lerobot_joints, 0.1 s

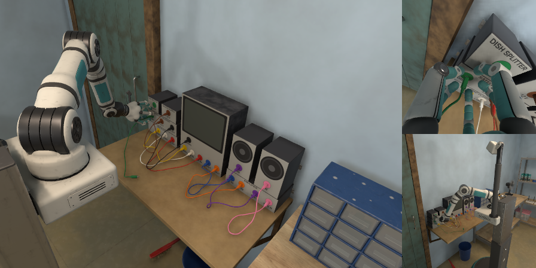R joints -49 66 87 64 -50 82, 653 421 139, 90 0 -43, -14 -95 -28, 42, tips 0 -28 147, 27 -9 146, 16 23 146, -19 24 146, -29 -8 146. Torso joints 894. Base. Camera -96 -623 853, 63 55 -55, 69 -72 7
{"j1.pos": -48.9, "j2.pos": 65.7, "j3.pos": 87.5, "j4.pos": 63.8, "j5.pos": -49.6, "j6.pos": 81.7, "grip.pos": 26, "thumb_x.pos": 0.0, "thumb_y.pos": -28.1, "thumb_z.pos": 146.8, "index_x.pos": 27.2, "index_y.pos": -9.0, "index_z.pos": 146.4, "middle_x.pos": 16.3, "middle_y.pos": 22.5, "middle_z.pos": 146.4, "ring_x.pos": -18.7, "ring_y.pos": 24.1, "ring_z.pos": 146.0, "little_x.pos": -29.3, "little_y.pos": -8.4, "little_z.pos": 145.9, "t1.pos": 894.4, "forward.pos": 0.0, "left.pos": 0.0, "turn_left.pos": 0.0}

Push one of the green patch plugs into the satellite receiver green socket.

{"j1.pos": -49.0, "j2.pos": 65.9, "j3.pos": 87.4, "j4.pos": 63.8, "j5.pos": -49.7, "j6.pos": 81.8, "grip.pos": 26, "thumb_x.pos": 0.0, "thumb_y.pos": -28.2, "thumb_z.pos": 146.8, "index_x.pos": 27.8, "index_y.pos": -9.1, "index_z.pos": 146.4, "middle_x.pos": 16.4, "middle_y.pos": 22.7, "middle_z.pos": 146.4, "ring_x.pos": -17.1, "ring_y.pos": 23.5, "ring_z.pos": 146.1, "little_x.pos": -27.6, "little_y.pos": -8.7, "little_z.pos": 146.1, "t1.pos": 894.4, "forward.pos": 0.0, "left.pos": 0.0, "turn_left.pos": 0.0}
